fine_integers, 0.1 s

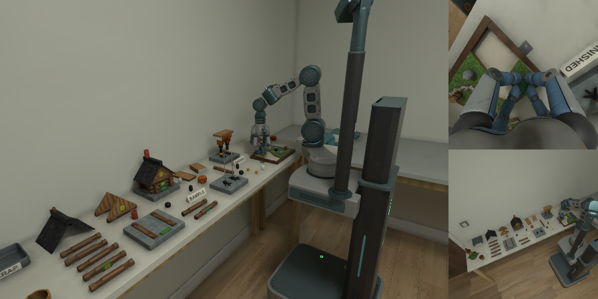R 440 -55 50, 0 0 -100, 100 2 0, 16, tips 0 -18 156, 18 0 157, 0 17 157, -17 0 157. Base. Camera -292 1153 562, 60 -73 -34, -78 -62 -4
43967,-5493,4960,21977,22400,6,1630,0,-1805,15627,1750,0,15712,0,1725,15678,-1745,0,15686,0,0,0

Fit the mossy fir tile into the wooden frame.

43882,-5617,4753,21938,22556,-25,182,0,-815,15146,-13,0,14777,0,16,14795,32,0,14784,2,0,-1
